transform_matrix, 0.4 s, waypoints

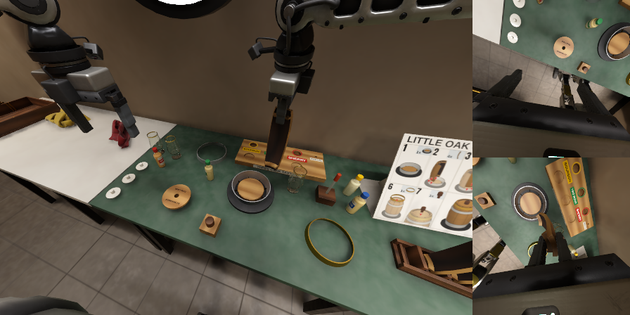R 502 -45 346, 20 -7 -98, 93 -31 21, 20. L 373 345 349, 0 0 -100, 0 -100 0, 110. Base. Camera 121 13 546, 72 12 -69, 16 -99 0
right matrix: 0.317 0.927 0.200 0.502 0.948 -0.310 -0.067 -0.045 -0.001 0.211 -0.978 0.346; gripper: 0.020
left matrix: 1.000 0.001 0.000 0.373 0.001 -1.000 0.000 0.345 0.000 0.000 -1.000 0.349; gripper: 0.110
base: 0.000 0.000 0.000

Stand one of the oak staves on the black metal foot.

right matrix: -0.140 0.968 0.208 0.524 0.990 0.137 0.028 0.002 -0.001 0.210 -0.978 0.307; gripper: 0.000
left matrix: 1.000 0.001 0.000 0.374 0.001 -1.000 0.000 0.345 0.000 0.000 -1.000 0.349
